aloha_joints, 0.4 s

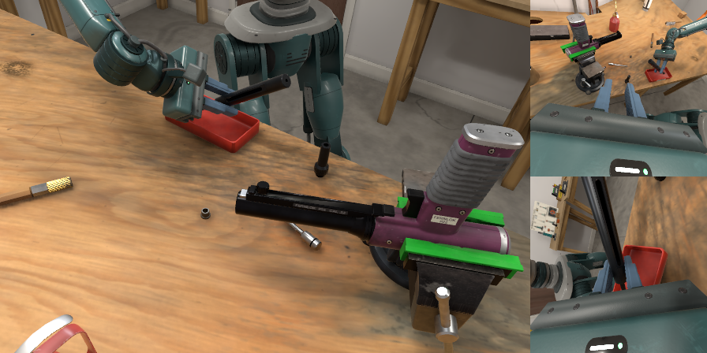R joints 46 98 -79 110 -30 57 -67, 299 -322 68, 7 82 -57, 70 -44 -55, 21. L joints 75 21 -45 80 -80 78 -35, 538 -12 320, 5 -84 -54, -100 -5 -1, 24. Torso joints 457. Base. Camera 869 -603 514, -60 39 -70, 49 87 6
[1.310, 0.372, -0.787, 1.396, -1.393, 1.356, -0.605, 0.22, 0.802, 1.703, -1.379, 1.922, -0.524, 0.999, -1.167, 0.19, 0.457, 0.000, 0.000, 0.000]

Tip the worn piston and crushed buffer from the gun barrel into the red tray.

[1.310, 0.373, -0.787, 1.398, -1.394, 1.356, -0.604, 0.22, 0.833, 1.590, -1.283, 1.884, -0.663, 1.049, -0.897, 0.00, 0.458, 0.000, 0.000, 0.000]
